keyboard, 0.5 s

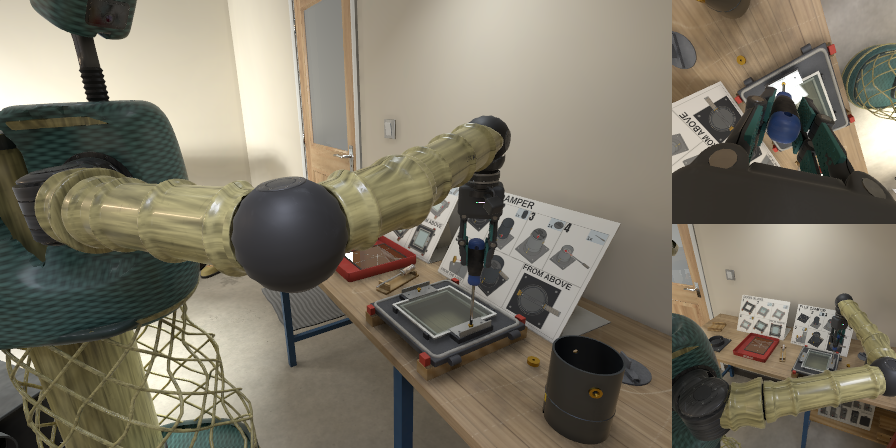R 270 330 713, 0 100 0, -95 0 32, 31. Base. Camera 568, -2 33 94, 100 6 0

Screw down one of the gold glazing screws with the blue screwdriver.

> r10 s1 q22 x9
